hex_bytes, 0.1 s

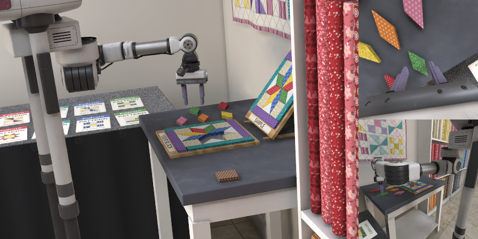R 3 574 2185, 0 100 0, -97 0 24, 53. Base. Camera 619, -3 28 96, 100 9 0

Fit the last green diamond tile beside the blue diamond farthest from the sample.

8007FD8087FF8007EC85D800800800
